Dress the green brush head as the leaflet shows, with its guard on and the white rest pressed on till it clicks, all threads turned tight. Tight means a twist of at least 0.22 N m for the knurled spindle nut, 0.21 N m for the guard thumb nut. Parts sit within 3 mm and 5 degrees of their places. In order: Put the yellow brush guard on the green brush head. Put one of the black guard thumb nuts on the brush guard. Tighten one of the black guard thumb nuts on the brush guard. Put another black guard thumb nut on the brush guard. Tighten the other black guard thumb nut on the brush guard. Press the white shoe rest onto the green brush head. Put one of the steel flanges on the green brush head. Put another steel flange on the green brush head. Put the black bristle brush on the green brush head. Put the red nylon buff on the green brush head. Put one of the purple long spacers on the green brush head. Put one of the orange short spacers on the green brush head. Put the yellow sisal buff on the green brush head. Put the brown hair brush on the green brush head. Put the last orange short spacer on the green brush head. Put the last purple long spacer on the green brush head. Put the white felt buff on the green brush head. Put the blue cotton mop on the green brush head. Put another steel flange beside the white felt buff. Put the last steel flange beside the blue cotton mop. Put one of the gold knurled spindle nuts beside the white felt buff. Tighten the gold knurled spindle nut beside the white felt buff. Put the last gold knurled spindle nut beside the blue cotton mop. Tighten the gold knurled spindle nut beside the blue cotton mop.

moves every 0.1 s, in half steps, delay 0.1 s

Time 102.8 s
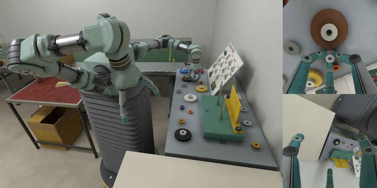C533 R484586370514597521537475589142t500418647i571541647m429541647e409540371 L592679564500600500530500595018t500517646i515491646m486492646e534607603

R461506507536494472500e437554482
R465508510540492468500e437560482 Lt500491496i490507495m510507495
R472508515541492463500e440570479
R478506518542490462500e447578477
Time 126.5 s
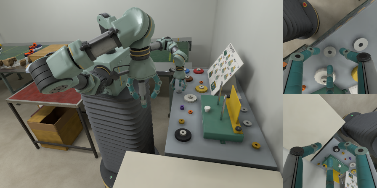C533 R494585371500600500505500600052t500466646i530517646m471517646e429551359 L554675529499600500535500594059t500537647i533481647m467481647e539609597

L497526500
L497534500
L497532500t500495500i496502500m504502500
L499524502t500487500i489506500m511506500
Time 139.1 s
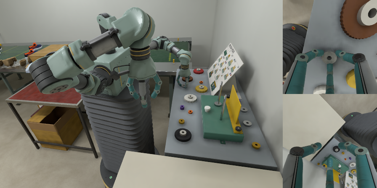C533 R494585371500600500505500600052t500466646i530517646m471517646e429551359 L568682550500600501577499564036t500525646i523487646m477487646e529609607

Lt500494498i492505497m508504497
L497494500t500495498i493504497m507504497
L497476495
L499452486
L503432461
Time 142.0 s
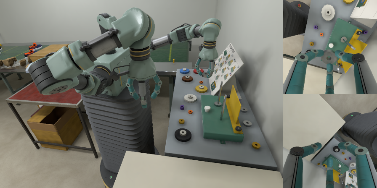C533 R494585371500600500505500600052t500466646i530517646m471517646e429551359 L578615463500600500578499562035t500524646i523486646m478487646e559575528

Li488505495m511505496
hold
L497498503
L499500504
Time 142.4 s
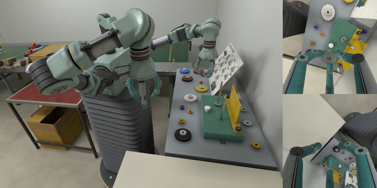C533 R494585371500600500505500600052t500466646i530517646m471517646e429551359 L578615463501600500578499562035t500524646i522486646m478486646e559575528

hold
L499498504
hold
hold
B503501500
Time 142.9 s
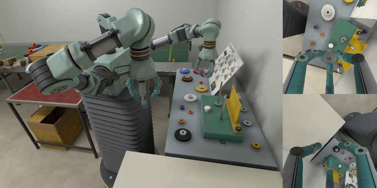C533 R494585371500600500505500600052t500466646i530517646m471517646e429551359 L578615463501600500578499562035t500524646i522486646m478486646e559575529

B513502499
B524504498
B530506498
L511504499500500503500 B529506499
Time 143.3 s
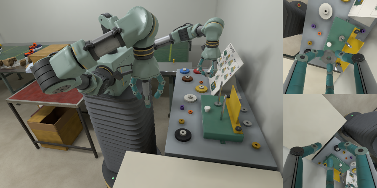C533 R499585369500600500505500600052t500466646i530517646m471517646e434551358 L583614461501600500578499562035t500524646i522486646m478486646e564575527

B520504499
hold
Li489506496m512504496
hold
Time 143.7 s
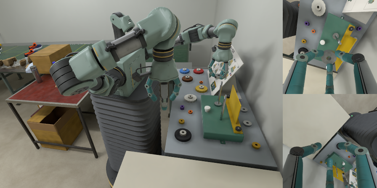C533 R509586367499600500505500600052t500466646i530517646m471517646e441551357 L593616459499600500578500562035t500524646i522486646m478486646e573575525

hold
hold
hold
hold
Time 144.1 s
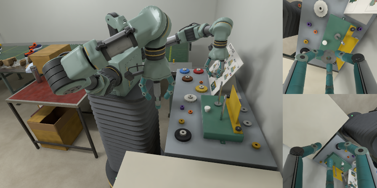C533 R506585368500600500505500600052t500466646i530517646m471517646e441551357 L590615460500600500579500562035t500524646i523486646m478486646e572575525

hold
hold
hold
hold
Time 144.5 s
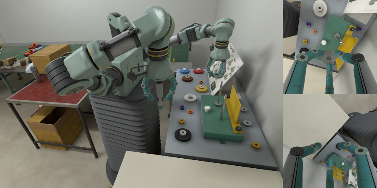C533 R506585368500600500505500600052t500466646i530517646m471517646e441551357 L591615460500600500578500562035t500524646i523486646m478486646e572575525

hold
L504502480i488505495m511505496
L504502454
L504506420500502500500
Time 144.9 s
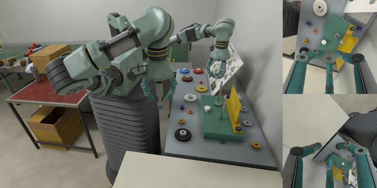C533 R507585368500600500505500600052t500466646i530517646m471517646e441551357 L591615458500600500579500562035t500524646i523486646m478486646e572575524

L505510400
L506522396
L507528407498502499500
L505528431
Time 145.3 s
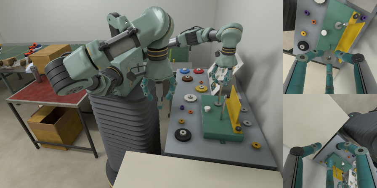C533 R506585367500600500505500600052t500466646i530517646m471517646e441551357 L593618440499600501579500561035t500523646i523486646m478486646e569575507

L503522459
L501514480
R498496506 L499506492
L498500496
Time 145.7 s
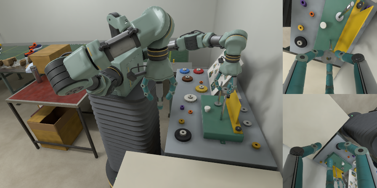C533 R507585368500600500505500600052t500466646i530517646m471517646e441551357 L594622432500600500580500561035t500523646i523486646m478486646e565578496

hold
hold
hold
hold
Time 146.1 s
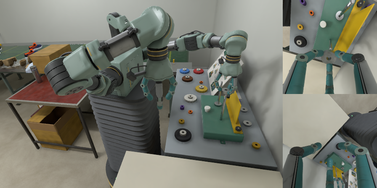C533 R506585368500600500505500600052t500466646i530517646m471517646e441551357 L594623431500600500580500561035t500523646i523486646m478486646e565578495

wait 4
L498496506
hold
hold
hold
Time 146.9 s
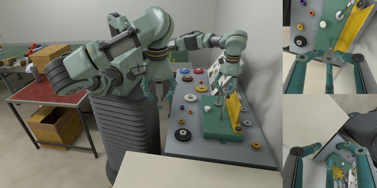C533 R506585368500600500505500600052t500466646i530517646m471517646e441551357 L594623432500600500580500561035t500523646i523486646m478486646e565578495

hold
Li488504495
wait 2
L502502504
L506508505
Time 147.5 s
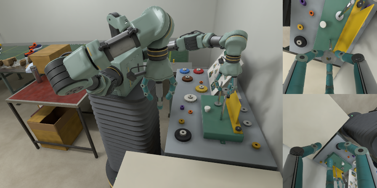C533 R506585368500600500505500600052t500466646i530517646m471517646e441551357 L594623432500600500580500561035t500523646i522485646m478486646e565578495

L506520505500502500500
L503528505
L501534506
L499534504
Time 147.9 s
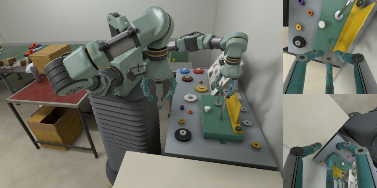C533 R506585368500600500505500600052t500466646i530517646m471517646e441551357 L595626432500600500580500560035t500523646i522485646m478486646e566580495

L497544503498500496500
L496554505496500489500
L495562506489500475500
L492562506482500462500i489505496m513504495e533572558
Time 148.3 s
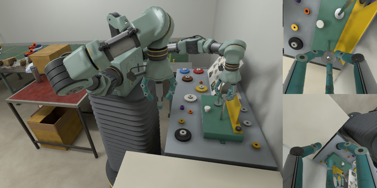C533 R506585368500600500505500600052t500466646i530517646m471517646e441551357 L595634432502600500580498560035t500523646i522485646m478486646e568586497

L492560506479500454500
L493556505477500450500e522566555
L493558505477500450500e516546547
L495564503477500452500e511528540
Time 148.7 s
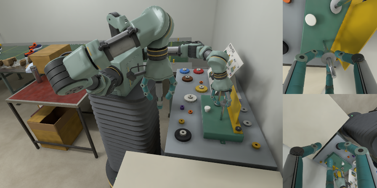C533 R506585368500600500505500600052t500466646i530517646m471517646e441550357 L595644432528595489578485561035t500523646i523485646m478485646e573597509

L495578503481500461500e507522526
L496586502486500470500t500495498i492504498m509503497e503522513
L493578505t500499499i501500500m501502499e500516500
L493564505496500492500t500502500i506497501m497500500e498514493
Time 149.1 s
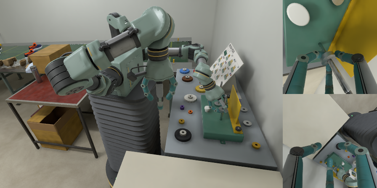C533 R507585368500600500505500600052t500466646i530517646m471517646e441551357 L595657432551583478572473564030t500522646i518487645m480485646e574602514

L495538506500500497500t500503500i507496501m496499500e498508490
R496496505 Lt500503500i507496501m496498500
Lt500503500
Lt500502500
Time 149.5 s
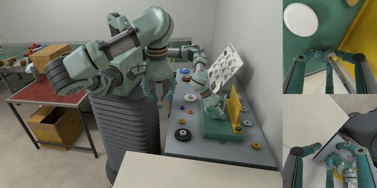C533 R506585368500600500505500600052t500466646i530517646m471517646e441551357 L595666432554581477571471564040t500526646i525484646m476485646e574603514

hold
hold
hold
L502496501i499501499
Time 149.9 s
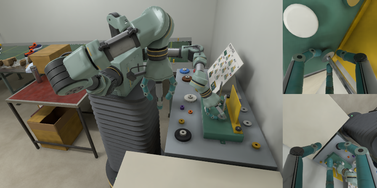C533 R506585368500600500505500600052t500466646i530517646m471517646e441551357 L595666432554581477571471564044t500528646i527482646m474484646e574603514

hold
L502496501
Li498502500
hold
